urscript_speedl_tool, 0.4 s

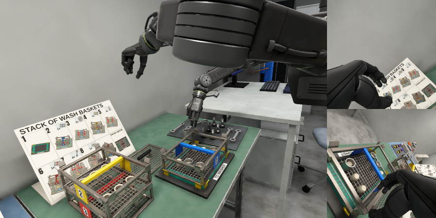R 127 352 831, -16 98 8, -39 1 -92, 41, tips 13 12 104, 20 66 106, 5 66 105, -9 34 56, -18 32 50. L -107 73 636, -30 93 22, 74 37 -55, 26, tips 13 -20 104, 20 -58 105, 6 -59 105, -9 -34 56, -18 -33 50. Base. Camera 502, -2 31 95, 100 8 0

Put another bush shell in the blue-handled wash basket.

speedl(in_tool([-0.008, -0.233, 0.051, 0.05, -0.04, 0.37]), a=5) # right
rq_move(124) # right
set_thumb([0.000, 0.000, 0.000]) # right
set_index([0.000, 0.000, 0.000]) # right
set_middle([0.000, 0.000, 0.000]) # right
set_ring([0.000, 0.000, 0.000]) # right
set_little([0.000, 0.000, 0.000]) # right
speedl(in_tool([0.001, 0.000, 0.000, 0.00, 0.00, 0.00]), a=5) # left
rq_move(173) # left
set_thumb([0.000, 0.000, 0.000]) # left
set_index([0.000, 0.000, 0.000]) # left
set_middle([0.000, 0.000, 0.000]) # left
set_ring([0.000, 0.000, 0.000]) # left
set_little([0.000, 0.000, 0.000]) # left
set_base([0.000, 0.000, 0.000])
